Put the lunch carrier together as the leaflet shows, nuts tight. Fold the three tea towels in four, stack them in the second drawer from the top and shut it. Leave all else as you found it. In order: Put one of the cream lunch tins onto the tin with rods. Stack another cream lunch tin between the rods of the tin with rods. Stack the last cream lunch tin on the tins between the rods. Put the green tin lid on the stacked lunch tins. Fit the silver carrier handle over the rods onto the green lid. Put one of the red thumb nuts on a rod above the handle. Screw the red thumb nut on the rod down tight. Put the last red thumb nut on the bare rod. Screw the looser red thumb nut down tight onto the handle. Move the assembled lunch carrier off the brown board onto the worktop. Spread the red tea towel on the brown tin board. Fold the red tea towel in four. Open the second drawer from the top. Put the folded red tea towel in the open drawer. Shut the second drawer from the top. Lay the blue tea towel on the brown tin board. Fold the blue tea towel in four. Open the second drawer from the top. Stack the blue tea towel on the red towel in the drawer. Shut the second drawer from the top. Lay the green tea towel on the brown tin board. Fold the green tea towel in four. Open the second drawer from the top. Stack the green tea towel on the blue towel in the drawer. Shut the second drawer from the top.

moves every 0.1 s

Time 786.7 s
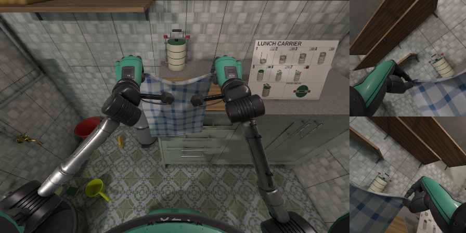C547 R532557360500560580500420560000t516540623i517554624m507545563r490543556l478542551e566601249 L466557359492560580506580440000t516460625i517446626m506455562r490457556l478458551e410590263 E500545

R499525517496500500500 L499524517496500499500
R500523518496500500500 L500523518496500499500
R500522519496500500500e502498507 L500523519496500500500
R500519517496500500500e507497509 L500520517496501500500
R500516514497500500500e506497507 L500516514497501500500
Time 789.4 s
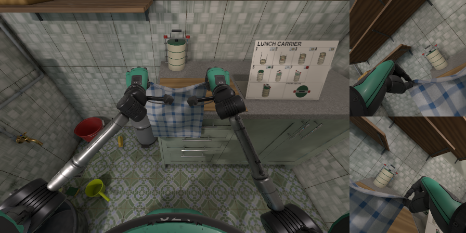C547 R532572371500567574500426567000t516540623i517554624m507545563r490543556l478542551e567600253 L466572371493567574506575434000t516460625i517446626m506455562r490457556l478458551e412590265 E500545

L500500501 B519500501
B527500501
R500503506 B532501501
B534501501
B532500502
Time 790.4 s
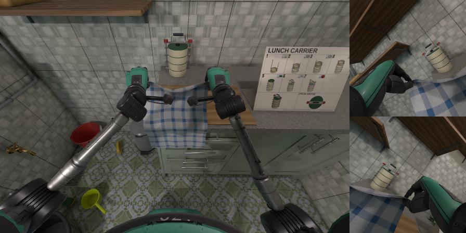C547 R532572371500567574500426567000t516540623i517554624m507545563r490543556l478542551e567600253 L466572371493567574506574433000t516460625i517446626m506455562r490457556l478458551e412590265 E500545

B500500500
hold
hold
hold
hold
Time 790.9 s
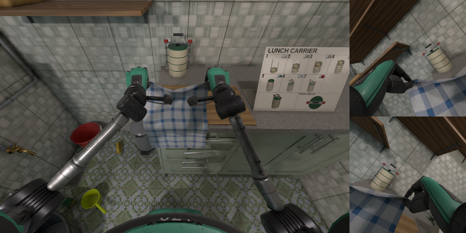C547 R532572371500567574500426567000t516540623i517554624m507545563r490543556l478542551e567600253 L466572370493567574506574433000t516460625i517446626m506455562r490457556l478458551e412590264 E500545

hold
R500501502 L500501502
R501504506499500500500 L500504506499500500500
R501508511498500500500 L501508511498500500500
R502512515498500500500 L502511516498500500500
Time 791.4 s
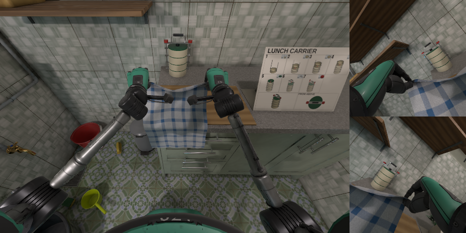C547 R532574374500568573500427568000t516540623i517554624m507545563r490543556l478542551e566600255 L466574374493568573506573432000t516460625i517446626m506455562r490457556l478458551e413590266 E500545

R502514519498500500500 L502514520498500500500
R503516522497500500500 L501516522497500500500
R502517523497500500500 L501517523497501499500
R502517523497500500500t501513495 L502517524497501499500
R502516523497500500500e501493517 L502516524497500500500
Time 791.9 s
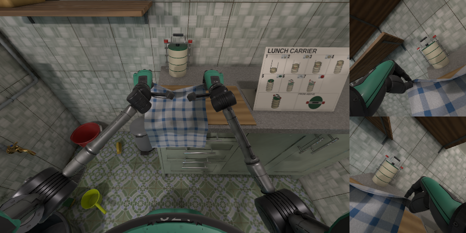C547 R533583385500572570500430572000t516540623i517554624m507545563r490543556l478542551e565598261 L467583385494572569506570429000t516460625i517446626m506455562r490457556l478458551e417589271 E500545

R502514524497500500500e505490519 L501514524497500500500
R502513525497500500500e506488521 L501513525497500500500
R502512526497500500500e501488521 L501512526497500499500
R502511527e495489520 L501511527
R500509527498500500500e494488521 L500509528498500500500
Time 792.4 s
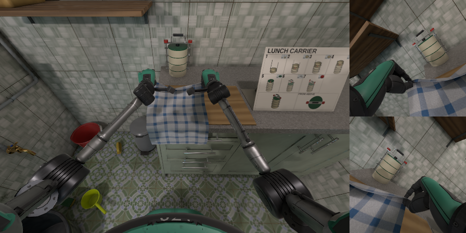C547 R534591400500576565500435576000t516540623i517554624m507545563r490543556l478542551e565592272 L467591400494575565507566425000t516460625i517446626m506455562r490457556l478458551e423585279 E500545

R499508527498500500500e499484524 L500508528498500500500
R500507527498500500500e500482524 L500507527498500500500
R501505524498500500500e497483521 L501505525498501500500
R500504520498500500500e497484518 L501504521498501500500
R499503514e499487514 L500503514499500500500
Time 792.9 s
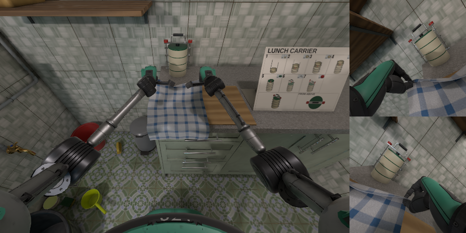C547 R534594413500578562500438578000t516540623i517554624m507545563r490543556l478542551e564583284 L467594413495578562506562422000t516460625i517446626m506455562r490457556l478458551e431578288 E500545

R500502508499500500500e501491509 L500502508
R501500503e501495504
Re501499501 L500499501500500500500
R500499500
hold
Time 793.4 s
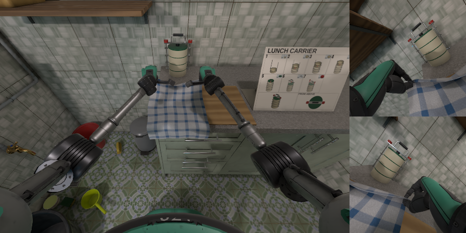C547 R534595415500579562500438579000t516540623i517554624m507545563r490543556l478542551e564580286 L467595415494578562507562422000t516460625i517446626m506455562r490457556l478458551e432577290 E500545

hold
hold
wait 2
R500500502 L500500502
R500500505 L500500505
R500500509 L501500509
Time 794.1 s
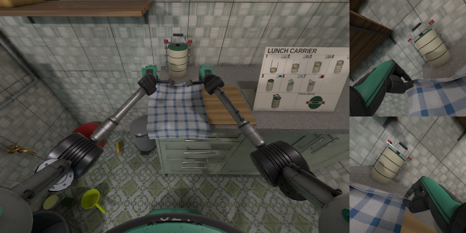C547 R534595416500579562500438579000t516540623i517554624m507545563r490543556l478542551e564580287 L467595416494578562507562422000t516460625i517446626m506455562r490457556l478458551e433576290 E500545

R500501513 L500501513
R500501517 L500501517
R500501519 L500501519
R500501517 L500501518
R500501514 L500501515
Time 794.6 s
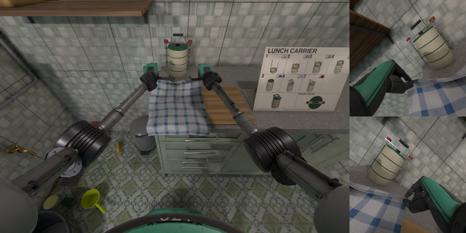C547 R534596424500579562500438579000t516540623i517554624m507545563r490543556l478542551e558572294 L467596424494578562507562422000t516460625i517446626m506455562r490457556l478458551e440569296 E500545

R500501510 L501500510
R500500506 L500499506
R500499502
L500500500
hold
